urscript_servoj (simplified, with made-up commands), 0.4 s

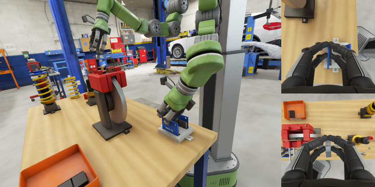R joints -31 26 55 41 141 120 -134, 615 137 349, 34 24 -91, 58 -82 0, 0, tips 19 -7 146, 18 6 146, -18 14 146, -18 -14 146. L joints 61 -23 57 59 80 -134 29, 335 407 75, 31 -43 -85, -81 -58 0, 0, tips 18 7 146, 18 -6 147, -18 -7 147, -18 9 147. Torso joints 739. Base. Camera 430 839 331, -2 -95 -32, -99 6 -11
right: servoj([-0.5465, 0.4575, 0.9670, 0.7138, 2.4524, 2.1031, -2.3454])
right: rq_move(255)
right: set_thumb([0.019, -0.007, 0.146])
right: set_index([0.018, 0.006, 0.146])
right: set_middle([-0.018, 0.014, 0.146])
right: set_ring([-0.018, -0.014, 0.146])
left: servoj([1.0648, -0.4096, 0.9937, 1.0369, 1.3876, -2.3350, 0.5093])
left: rq_move(255)
left: set_thumb([0.018, 0.007, 0.146])
left: set_index([0.018, -0.006, 0.147])
left: set_middle([-0.018, -0.007, 0.147])
left: set_ring([-0.018, 0.009, 0.147])
set_torso([0.739])
set_base([0.000, 0.000, 0.0000])

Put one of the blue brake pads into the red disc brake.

right: set_thumb([0.019, -0.005, 0.146])
right: set_index([0.018, 0.002, 0.145])
right: set_middle([-0.018, 0.010, 0.145])
right: set_ring([-0.018, -0.010, 0.145])
left: servoj([1.0649, -0.4631, 1.1239, 1.0215, 1.4706, -2.4412, 0.6096])
left: set_thumb([0.018, 0.005, 0.145])
left: set_index([0.018, -0.001, 0.145])
left: set_middle([-0.018, -0.001, 0.145])
left: set_ring([-0.018, 0.004, 0.145])
